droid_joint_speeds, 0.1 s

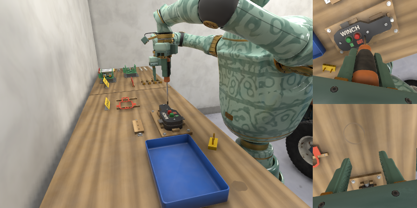R joints 123 71 -105 125 136 -111 -2, 400 -315 148, 0 0 -100, -100 -2 0, 50. L joints 125 3 -94 88 149 -107 83, 428 -56 227, 0 0 -100, -57 -82 0, 29. Torso joints 274. Base. Camera 611 670 375, -17 -92 -35, -98 20 -5

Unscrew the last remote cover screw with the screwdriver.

[0.00, 0.01, 0.00, 0.00, 0.00, 0.00, 0.00, 0.55, -0.31, 0.16, 0.42, 0.23, -0.06, -0.58, -1.57, 1.00, 0.000, 0.000, 0.000, 0.00]
